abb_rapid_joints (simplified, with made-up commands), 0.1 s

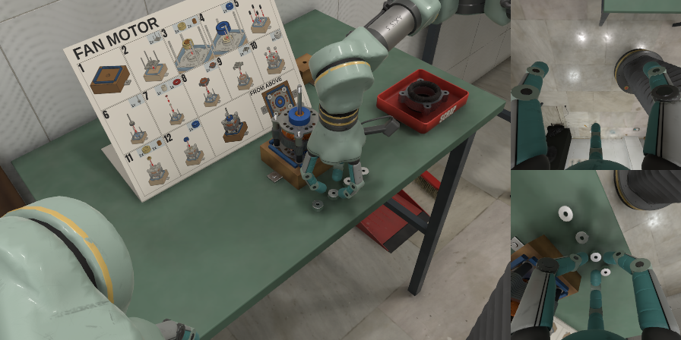R joints 90 41 -100 104 -122 97 125, 489 -199 37, 0 0 -100, 1 100 0, 27, tips 0 -22 146, 19 10 147, -18 10 146. L joints 115 43 -104 85 -111 116 -89, 539 290 231, 0 0 -100, 0 -100 0, 142, tips 0 82 147, 71 -41 147, -71 -41 147. Torso joints 342. Base. Camera 377 362 676, 29 -63 -72, -93 -35 -7
T_ROB_R: MoveAbsJ [90.2,40.6,-99.6,104.3,-121.8,96.8,124.9], v10, fine, tool0;
T_ROB_R: g_MoveTo 26.8;
T_ROB_R: Set_thumb [0.0,-21.8,146.3];
T_ROB_R: Set_index [18.6,10.5,146.8];
T_ROB_R: Set_middle [-18.2,10.5,146.5];
T_ROB_L: MoveAbsJ [114.7,43.2,-104.2,84.6,-111.4,116.1,-88.8], v10, fine, tool0;
T_ROB_L: g_MoveTo 142.1;
T_ROB_L: Set_thumb [0.0,82.0,146.6];
T_ROB_L: Set_index [71.1,-41.1,146.5];
T_ROB_L: Set_middle [-71.1,-41.0,146.5];
Set_torso [341.9];
Set_base [0.0,0.0,0.0];

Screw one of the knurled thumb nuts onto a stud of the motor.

T_ROB_R: MoveAbsJ [89.5,40.6,-99.7,104.2,-122.2,96.3,125.1], v30, fine, tool0;
T_ROB_R: g_MoveTo 27.2;
T_ROB_R: Set_index [19.0,10.5,147.0];
T_ROB_R: Set_middle [-18.5,10.6,146.6];
Set_base [0.1,0.2,0.0];
